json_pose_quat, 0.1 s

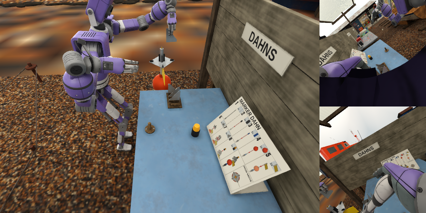R 262 -401 1290, 27 84 -47, 95 -31 0, 96, tips 15 -12 123, 21 106 124, 4 106 125, -13 107 122. L 527 197 1196, 1 -6 -100, -4 100 -6, 0, tips 15 -39 124, 23 -52 126, 5 -52 125, -10 -43 56. Base. Camera 408 -1067 1658, 1 71 -71, 100 -3 -2
{"right": {"position": [0.262, -0.401, 1.290], "rotation": [0.304, -0.694, -0.504, -0.415], "gripper": 0.096, "thumb": [0.015, -0.012, 0.123], "index": [0.021, 0.106, 0.124], "middle": [0.004, 0.106, 0.125], "ring": [-0.013, 0.107, 0.122]}, "left": {"position": [0.527, 0.197, 1.196], "rotation": [0.007, -0.022, 0.999, -0.028], "gripper": 0.000, "thumb": [0.015, -0.039, 0.124], "index": [0.023, -0.052, 0.126], "middle": [0.005, -0.052, 0.125], "ring": [-0.010, -0.043, 0.056]}, "base": [0.000, 0.000, 0.000]}

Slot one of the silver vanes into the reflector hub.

{"right": {"position": [0.262, -0.402, 1.290]}, "left": {"position": [0.528, 0.197, 1.196], "thumb": [0.017, -0.058, 0.117], "index": [0.021, -0.041, 0.121], "middle": [0.005, -0.044, 0.121]}, "base": [0.000, 0.013, 0.000]}
